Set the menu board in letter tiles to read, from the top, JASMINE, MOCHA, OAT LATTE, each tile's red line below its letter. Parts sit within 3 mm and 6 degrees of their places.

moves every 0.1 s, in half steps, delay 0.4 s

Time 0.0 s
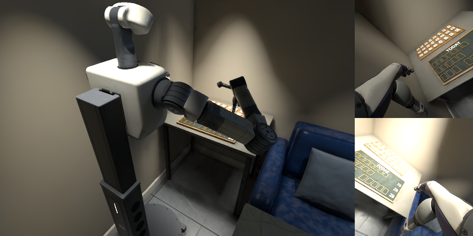C533 R587642495500600500556500583096t515488623i521606624m504606625r487607622l472604602e579615394 L480649579500600500444500417096t515512623i521394624m504394625r487393622l472396602e421652514

hold
Lm500502500
Li498500500m500519499r500511501l500502501
Li496500500m500544485r500542494l502524507
Li495500500m501555462r502564467l506554496
Lm502542456r503552448l507562468
Li498500500m502519468r502525456l504538454
Lm501505486l502512462
Lm501501494r500500495l500500484
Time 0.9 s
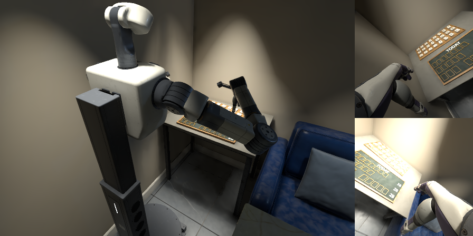C533 R587642495500600500556500583096t515488623i521606624m504606625r487607622l472604602e579615394 L480649579500600500444500417081t515512623i517394624m504438610r488436614l474422609e421652514

Lm500500496r500499495l501500495
R490506498499500504500 Lm500500497
R475516497493498510500
R453528495490496515500 Ll500500499
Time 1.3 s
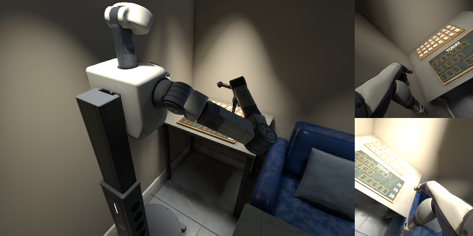C533 R587642495500600500556500583096t515488623i521606624m504606625r487607622l472604602e579615394 L480649579500600500444500417071t515512623i516395624m506457578r490461571l479461562e421652514

R435538493488496520500
R420548492487498521500
R411554489487498521500
R404558487487496521500
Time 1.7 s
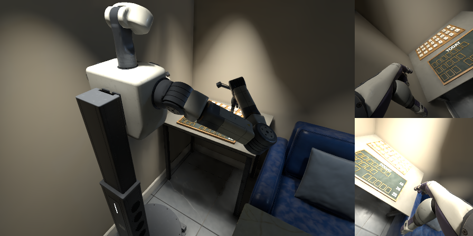C533 R582645495494600496555506584096t515488623i521606624m504606625r487607622l472604602e578616396 L480649579500600500444500417072t515512623i516395624m506457575r490460567l479461560e421652514

R407556487487496521500
R405556489487496521500
R407556490487496521500
R405556489486496520500
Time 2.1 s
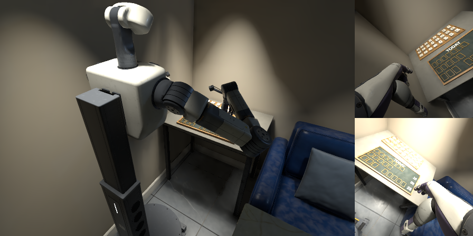C533 R565655492480597487551521583096t515488623i521606624m504606625r487607622l472604602e576622397 L480649579500600500444500417072t515512623i516395624m506457575r490460566l479461560e421652514

R405556489487496521500
R404556487487498521500
R405558489487498521500
R405558489488496520500
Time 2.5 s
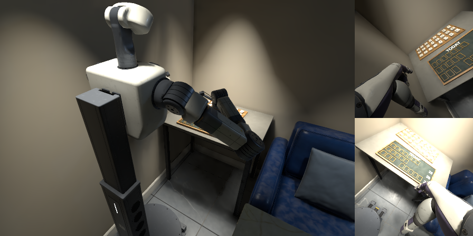C533 R547665489469593479545534582096t515488623i521606624m504606625r487607622l472604602e572628400 L480649579500600500444500417072t515512623i516395624m506457575r490460566l479461560e421652514

R405558489488496520500
R407556487487496521500
R404558487487496521500
R408556489487498521500
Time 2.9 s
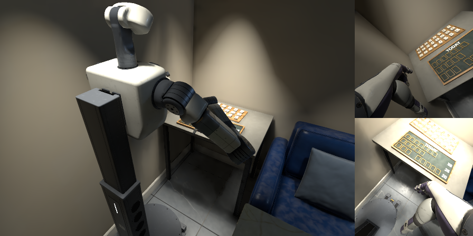C533 R528676487456585470538548579096t515488623i521606624m504606625r487607622l472604602e566636403 L480648579500600500444500417072t515512623i516395624m506457575r490460566l479461560e421652514

R412552490487498521500
R428544492488498520500
R444536494490496518500
R466524497493498513500
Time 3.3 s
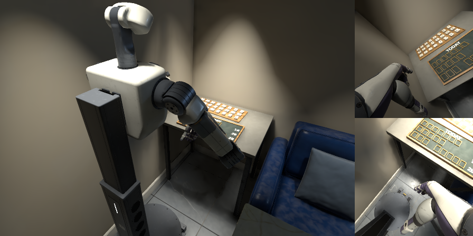C533 R506689483445573460527561575096t515488623i521606624m504606625r487607622l472604602e555647406 L480649579500600500444500417072t515512623i516395624m506457575r490460566l479461560e421652514

hold
hold
hold
hold
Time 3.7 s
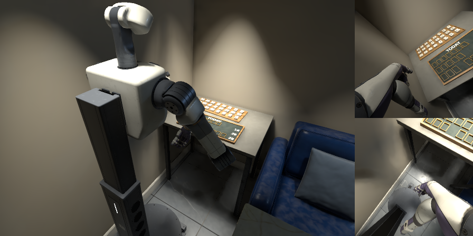C533 R493696481437562453517569570096t515488623i521606624m504606625r487607622l472604602e548651408 L480649579500600500444500417072t515512623i516395624m506457575r490460566l479461560e421652514

R500500500
B500500498
B501500492
B501500483
B502500474
B502500465
B503500457
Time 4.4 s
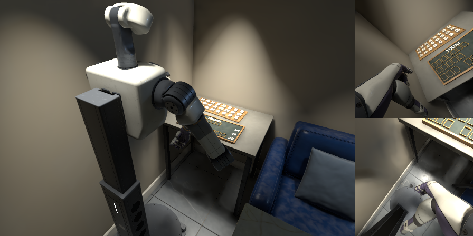C533 R493696481437562454517569570096t515488623i521606624m504606625r487607622l472604602e548651407 L481649579500600500444500417072t515512623i516395624m506457575r490460566l479461560e422652514

B504500450
B505501442
B505501436
R500500500 B505501431
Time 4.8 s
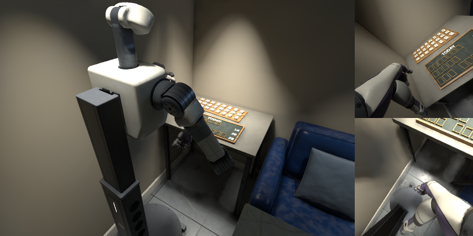C533 R498696478433562459523569568096t515488623i521606624m504606625r487607622l472604602e546651398 L494649576500600500437500422072t515512623i516395624m506457575r490460566l479461560e431652517

B505501426
B506502421
B507502418
B507503416
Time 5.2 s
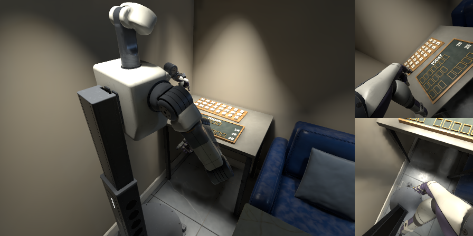C533 R506696472428562469533569564096t515488623i521606624m504606625r487607622l472604602e542651387 L516649569500600500427500432072t515512623i516395624m506457575r490460566l479461560e444652520

B506503413
B506503413
B506504413
B506505414
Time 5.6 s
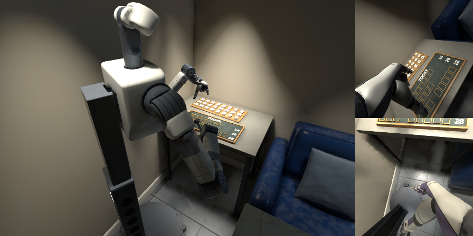C533 R517696458423562488548569554096t515488623i521606624m504606625r487607622l472604602e529651365 L550648550500600500412500453072t515512623i516395624m506457575r490460566l479461560e471652520

B505504416
B505504418
B504505422
B504505427
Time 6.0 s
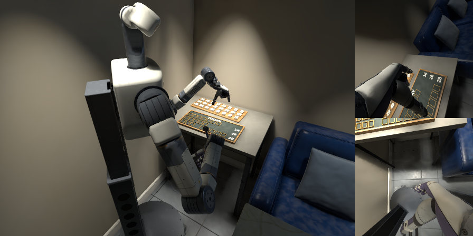C533 R522696445422562506558569542096t515488623i521606624m504606625r487607622l472604602e516651354 L576649528500600500404500473072t515512623i516395624m506457575r490460566l479461560e489652517

B503504433
B503504438
B502503445
B501503453
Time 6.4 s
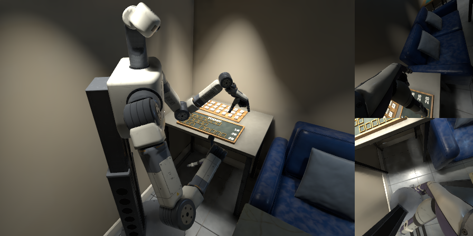C533 R525696429426562526567569526096t515488623i521606624m504606625r487607622l472604602e493651341 L598649495500600500400500499072t515512623i516395624m506457575r490460566l479461560e513652505

B501503460
B501502469
B501501477
B500501486
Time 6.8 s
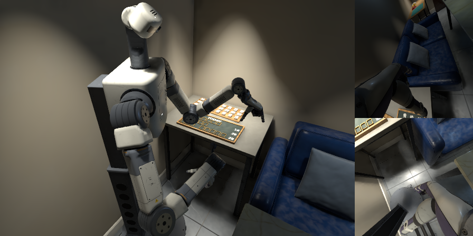C533 R524696418431562538571569514096t515488623i521606624m504606625r487607622l472604602e478651337 L607649471500600500401500516072t515512623i516395624m506457575r490460566l479461560e524652496

hold
hold
hold
hold
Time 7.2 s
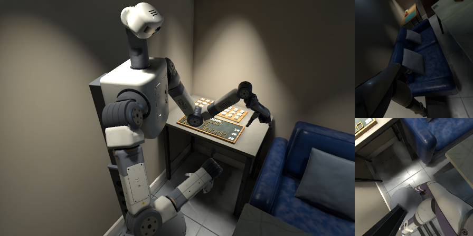C533 R522696413435562543572569508096t515488623i521606624m504606625r487607622l472604602e472651337 L609649459500600500403500524072t515512623i516395624m506457575r490460566l479461560e528652492

hold
hold
hold
hold
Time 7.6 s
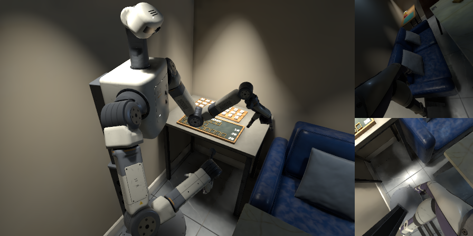C533 R522696413435562544572569507096t515488623i521606624m504606625r487607622l472604602e471651337 L609648458500600500403500525072t515512623i516395624m506457575r490460566l479461560e529652492

L500502503
L503512511501504501500
L507530530504508504500
L509550552506514509500e488504531
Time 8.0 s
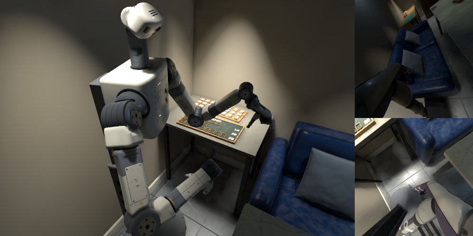C533 R522696413435562544572569507096t515488623i521606624m504606625r487607622l472604602e471651337 L609649458500600500403500525072t515512623i516395624m506457575r490460566l479461560e529652492

L510566577507518510500e481506541
L508580598507522510500e477506553
L507590622507526510500e471504567
L502594643504526507500e466500577
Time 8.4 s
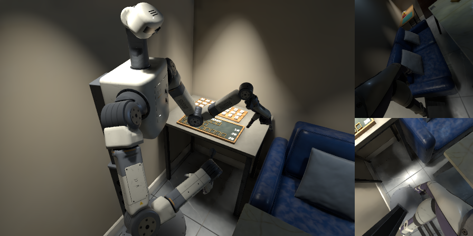C533 R522696413435562544572569508096t515488623i521606624m504606625r487607622l472604602e471651337 L610651461499600501404499527072t515512623i516395624m506457575r490460566l479461560e528652494

L498590664500526503500e462494584
L489584684500524497500e458488591
L484568699500522492500e455482594
L480550709502518482500e453474593
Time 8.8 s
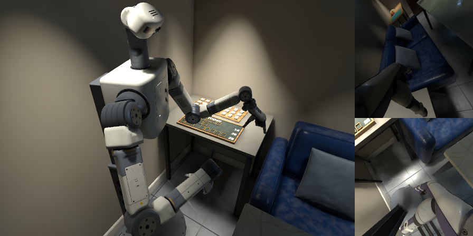C533 R522696413435562544572569507096t515488623i521606624m504606625r487607622l472604602e471651337 L611667479492599507409490541072t515512623i516395624m506457575r490460566l479461560e524653504

L477528717505512476500e455466591
L467512722507508473500e453460590
L449504726512506475500e452450591
L425502724514504480500e446440591
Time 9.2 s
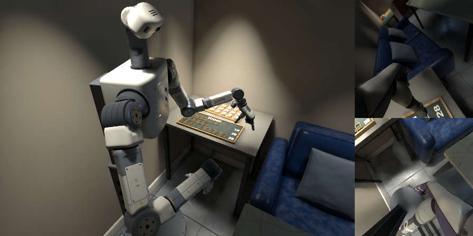C533 R522696413435562544572569507096t515488623i521606624m504606625r487607622l472604602e471651337 L609685521495600508418491557072t515512623i516395624m506457575r490460566l479461560e513649527

L409492714517502486500e449432588
L411478692519500490500e456428579
L428462662519500490500e468430565
R500500500 L444456632519500490500e477438551
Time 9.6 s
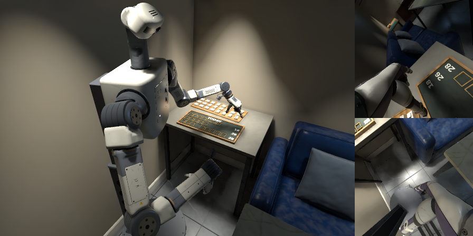C533 R522696413435562544572569507096t515488623i521606624m504606625r487607622l472604602e471651337 L601687565513598513421502561072t515512623i516395624m506457575r490460566l479461560e503639545

L457456605516500490500e484448538
L472464575513500493500e491462525
L484476546510498496500e494476517
L493488521
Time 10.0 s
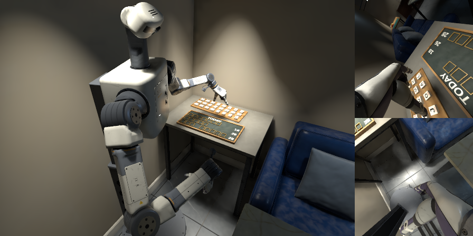C533 R522696413435562544572569507096t515488623i521606624m504606625r487607622l472604602e471651337 L586683599520595523421501562072t515512623i516395624m506457575r490460566l479461560e497629556

hold
hold
hold
L500502500
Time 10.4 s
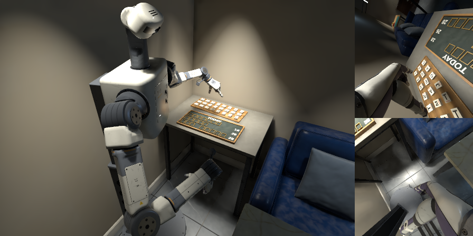C533 R522696413435562544572569507096t515488623i521606624m504606625r487607622l472604602e471651337 L579675617525591532421500561072t515512623i516395624m506457575r490460566l479461560e494620562

R500502500 L500504500
R500510500e500508500 L500510500e503508500
R500522500e500522500 L500522500e500522500
R500534500e500538500 L500536500e500536500
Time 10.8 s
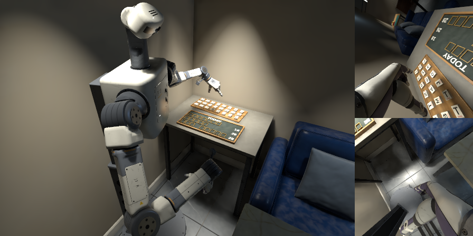C533 R522696413435562544572569507096t515488623i521606624m504606625r487607622l472604602e471651337 L579675617524591533421500561072t515512623i516395624m506457575r490460566l479461560e494620562

R500546500e500546500 L500546500e501546499
R500556500e499548501 L500556500e504548499
R500552500e499546501 L500552500e504546499
R500546500e500544500 L500548500e503544500
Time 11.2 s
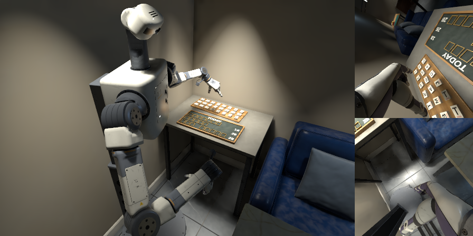C533 R522699413435562544572569507096t515488623i521606624m504606625r487607622l472604602e471655337 L579678617524591533421499561072t515512623i516395624m506457575r490460566l479461560e495624562

R500544500e500544500 L500542500e500544500
R500544500e500544500 L500544500e500544500
R500544500e500544500 L500544500e500544500
R500542500e500544500 L500544500e501544501
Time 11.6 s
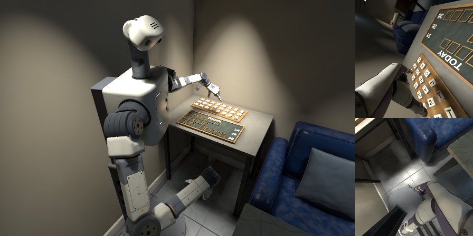C533 R522709413435562544571570507096t515488623i521606624m504606625r487607622l472604602e471664337 L579689617524591532421499561072t515512623i516395624m506457575r490460566l479461560e495633562

R500542500e500544500 L500542500e500544500
R500544500e500544500 L500542500e500542500
R500544500e500544500 L500542500e500542500
R500542500e500544500 L500542500e500542500
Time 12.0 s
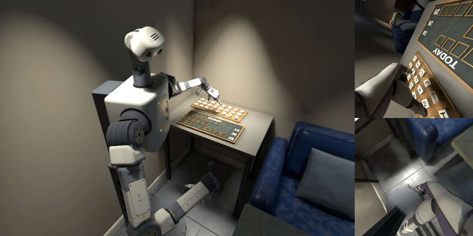C533 R522718413435562544572569507096t515488623i521606624m504606625r487607622l472604602e471673337 L579698617524591533421499561072t515512623i516395624m506457575r490460566l479461560e495642562

R500540500e500542500 L500542500e500542500
R500536500e501540499 L500536500e499540501
R500526500e503536497 L500526500e497534503
hold
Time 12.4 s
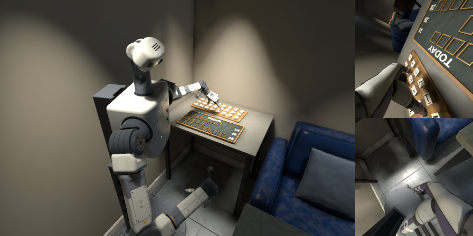C533 R522727413435562544572569507096t515488623i521606624m504606625r487607622l472604602e471682337 L579706617524591533421499561072t515512623i516395624m506457575r490460566l479461560e495651562

hold
R500500500
hold
hold
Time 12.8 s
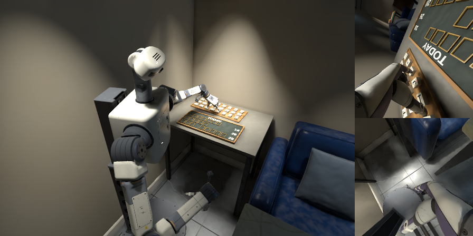C533 R522734413435562544571570508096t515488623i521606624m504606625r487607622l472604602e471689337 L579713617524591533421500561072t515512623i516395624m506457575r490460566l479461560e494658562

hold
L501510499499502499500
L501522496
L501530496
L500532500
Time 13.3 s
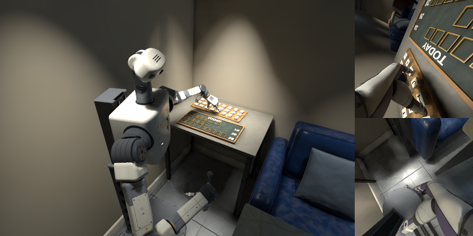C533 R522733413435562544572569507096t515488623i521606624m504606625r487607622l472604602e471688337 L579713617524591533421499561072t515512623i516395624m506457575r490460566l479461560e494657562

L500526500
L499518499
L497508494
L493502490
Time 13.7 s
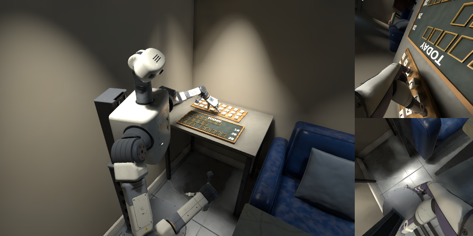C533 R522734413435562544572569507096t515488623i521606624m504606625r487607622l472604602e471689337 L579717617525591532421500562072t515512623i516395624m506457575r490460566l479461560e497659561

L488502484500498500500
L482502479
L479502473t503500500
L478502471
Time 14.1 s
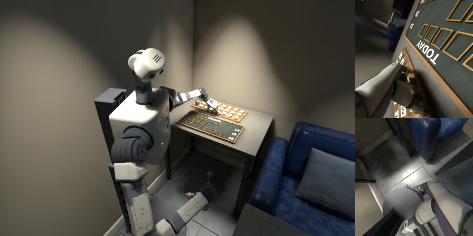C533 R522734413435562544572569507096t515488623i521606624m504606625r487607622l472604602e471689337 L579720616525591532421500562072t515512623i515395624m506457575r490460566l479461560e496660560

L482502476t505500500
L486502483499498501500i502499500
Lt505501500
L494502494i503499500
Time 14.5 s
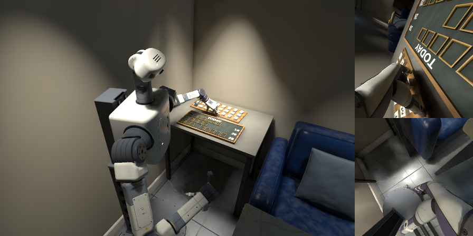C533 R522734413435562544572569507096t515488623i521606624m504606625r487607622l472604602e471689337 L576720612525591532421500561071t512512623i514395624m506457575r490460566l479461560e488663559

L497502497t505501500
L499498499500498500500t505501500
L500478500497490500500t505501500i502500500
L501460499493480498500t503490502i500506502
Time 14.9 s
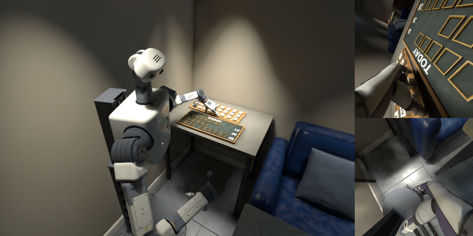C533 R522734413435562544572570507096t515488623i521606624m504606625r487607622l472604602e471689337 L574720610525591532420500560071t513512623i515394624m506457575r490460566l479461560e485664558

L511460497490470498500t500482502i499512502e480488508
L523476495489464497500i498517501
L538490491489462497500t498488500
L550494488489460497500t499490499i500509499
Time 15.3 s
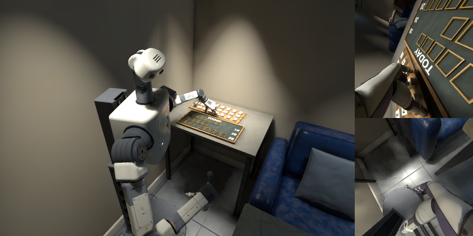C533 R522734413435562544572569507096t515488623i521606624m504606625r487607622l472604602e471689337 L574716610523592532416502555070t518511623i517395624m506457575r490460566l479461560e483663559

L558492488489460500500t499487500i500512500
L560492487487462498500t500486500i500513500
L561492485489462497500t500490500i500512500
L561496485489462497500t501485497i501516497m500500498r500500498l500500499
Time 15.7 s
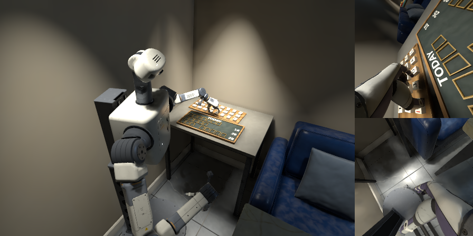C533 R522733413435562544572569507096t515488623i521606624m504606625r487607622l472604602e471689337 L581713608516594530405507531042t515492625i515413625m506457575r490460566l479461560e484663559

L562494487489462497500t500499500i500503500m500500499r500500499l501500500
L560498487489460497500t501492498i501510498m500500499l500500499
L561496485489460497500t499505501i499496501m500500501r500500501l500500501
L561496485489462497500
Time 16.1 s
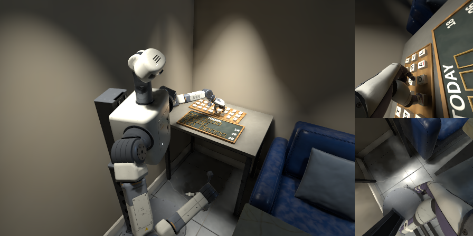C533 R522734413435562544572569507096t515488623i521606624m504606625r487607622l472604602e471689337 L591711606511596526401509508022t515479624i515426625m506457575r490460566l479461560e489662560

L561498485489462497500t499505501
L560500487489462500500
L560500487489462500500
L560500487489462497500
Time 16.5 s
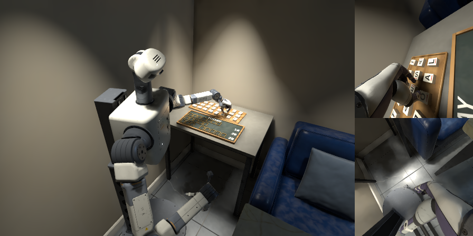C533 R522734413435562544572569507096t515488623i521606624m504606625r487607622l472604602e471689337 L605711602506598520403510477017t515476624i515431625m506457574r490460566l478461560e503663557

L558502485489460497500
L553502488489460497500
L543504489490462498500
L531508492490464498500
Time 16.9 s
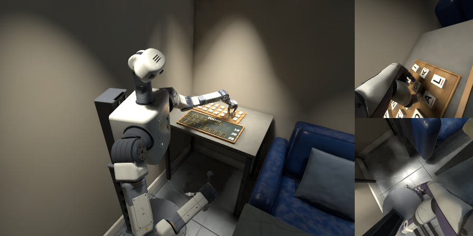C533 R522734413435562544572569507096t515488623i521606624m504606625r487607622l472604602e471689337 L617711600502599513413508452020t515478624i515429625m506457574r490460566l478461560e518663551

L516516496493468498500
L506520500493476498500
L500518500496486499500
hold
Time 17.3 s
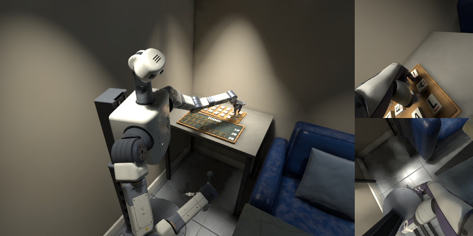C533 R522734413435562544572569507096t515488623i521606624m504606625r487607622l472604602e471689337 L626712597501600505429504430020t515478624i515429625m506457574r490460566l478461560e533660543

hold
hold
hold
L501502504
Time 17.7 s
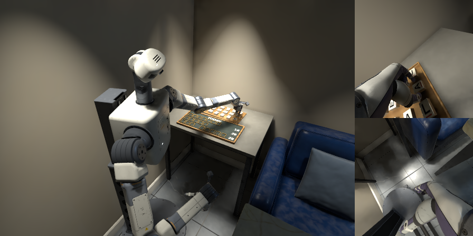C533 R522734413435562544572569507096t515488623i521606624m504606625r487607622l472604602e471689337 L627715597502600502438503422020t515478624i515429625m506457574r490460566l478461560e536660541

L501504507500500503500
L503510506
L501516501500500500500t500495500i500504500
L500518500i500509500
L500514500t500495500i500503500
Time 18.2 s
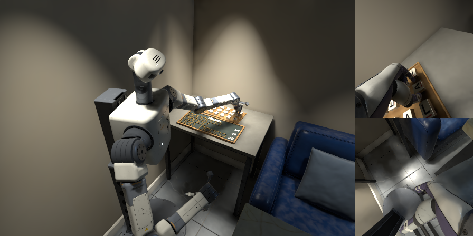C533 R522734413435562544572569507096t515488623i521606624m504606625r487607622l472604602e471689337 L627715598501600502438503422020t515478624i515429625m506457574r490460566l478461560e537659541

Lt500496500i500504500
Ll501500499
Lt501492498i501508498m500500498r500500498l501499498
L500498500500502500500t502487496i502513496m500500497r500500497l501500497
